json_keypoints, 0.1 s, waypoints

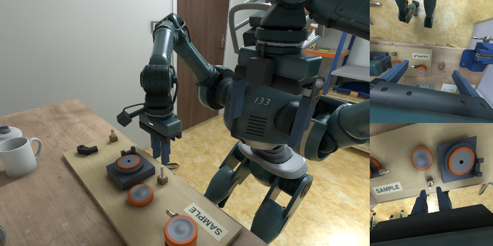R 442 6 103, 0 0 -100, 16 -99 0, 25. L 361 229 276, 0 0 -100, 0 100 0, 110. Base. Camera 663 420 449, -52 -72 -47, -82 58 2
{"right": {"points": [442.3, 6.6, 223.0, 438.2, 28.9, 103.0, 445.3, -16.1, 103.1]}, "left": {"points": [361.1, 228.9, 396.4, 361.0, 293.8, 276.4, 361.1, 163.8, 276.4]}, "base": [0.0, 0.0, 0.000]}

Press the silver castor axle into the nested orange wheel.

{"right": {"points": [442.6, 8.3, 220.8, 439.2, 30.5, 100.8, 445.2, -14.6, 100.9]}, "left": {"points": [361.1, 228.5, 396.8, 361.1, 293.4, 276.8, 361.2, 163.4, 276.9]}, "base": [-0.3, 0.1, 0.000]}
